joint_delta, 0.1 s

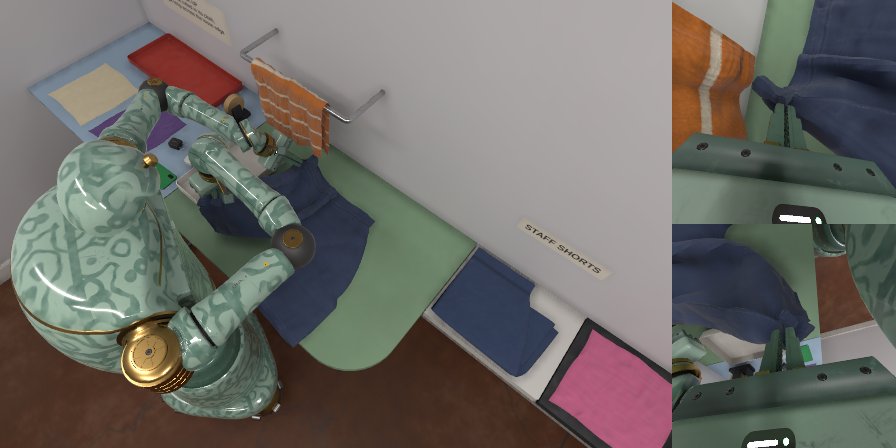R joints 98 -15 -82 98 123 -99 34, 255 189 243, -12 24 -96, -94 -34 3, 7. L joints 68 67 -76 123 58 -68 14, 518 278 136, 64 -11 -76, -74 -35 -58, 3. Torso joints 319. Base. Camera 288 -514 1129, 21 46 -86, 91 -42 -1

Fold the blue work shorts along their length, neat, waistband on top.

R500500500500500500500498 L500500500500499500500502 B500500500
